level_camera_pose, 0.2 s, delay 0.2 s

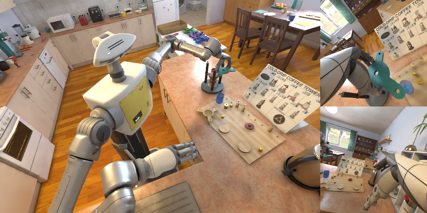R -1 511 258, 44 77 46, 85 -52 5, 104, tips 9 -10 133, 25 112 135, 7 113 135, -11 113 131. L 378 635 946, 0 100 -1, -91 0 -42, 72, tips 11 -7 134, 26 -96 135, 7 -94 135, -11 -46 60. Base. Camera 927, -9 71 70, 99 13 0
R500628315544577546585448505104t500500500i500500500m500500500r500500500 L594659486500600499409500458072t500500500i500500500m500500500r500500500 B500500500

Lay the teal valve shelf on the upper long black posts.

L592658512500600500426500432057t500480498i498512500m500507499
